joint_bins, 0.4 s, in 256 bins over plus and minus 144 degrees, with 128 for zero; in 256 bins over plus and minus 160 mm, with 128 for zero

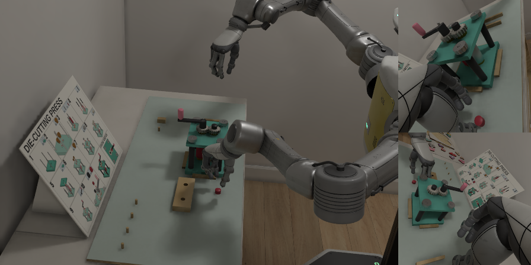R joints 92 81 -71 121 102 -55 14, 594 -205 232, 0 1 -100, 65 76 1, 29, tips 15 28 134, 26 74 135, 7 74 135, -11 44 71. L joints 75 73 -80 129 69 -43 31, 578 167 63, 0 0 -100, -65 76 0, 30, tips 15 -28 134, 26 -73 135, 7 -74 135, -11 -44 71. Torso joints 586. Base. Camera 562 1414 958, 6 -86 -51, -99 -10 5

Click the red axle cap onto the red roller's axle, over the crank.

128 128 128 128 128 128 128 73 128 128 128 128 128 128 128 128 128 128 128 128 124 126 127 127 122 129 129 68 128 126 128 128 128 128 128 129 129 128 128 128 128 128 128 128
